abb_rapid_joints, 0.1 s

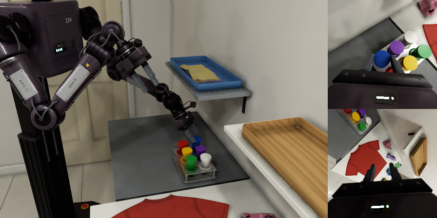R joints 27 3 -26 119 -2 -109 -64, 539 -74 482, 59 2 -81, 81 3 59, 40. L joints 13 23 -20 73 -18 -38 35, 619 247 120, 62 -6 -79, -10 -99 0, 48. Torso joints 925. Base. Camera 917 -860 797, -35 84 -42, 92 38 -1
T_ROB_R: MoveAbsJ [26.8,3.0,-26.1,119.5,-1.6,-109.0,-63.9], vmax, fine, tool0;
T_ROB_R: g_MoveTo 40.4;
T_ROB_L: MoveAbsJ [12.9,23.3,-20.1,73.4,-17.6,-38.0,35.2], vmax, fine, tool0;
T_ROB_L: g_MoveTo 47.9;
Set_torso [925.2];
Set_base [0.0,0.0,0.0];

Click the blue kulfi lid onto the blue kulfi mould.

T_ROB_L: MoveAbsJ [13.0,23.1,-20.4,72.6,-17.2,-37.4,34.9], vmax, fine, tool0;
T_ROB_L: g_MoveTo 42.5;
Set_base [0.0,0.1,0.0];
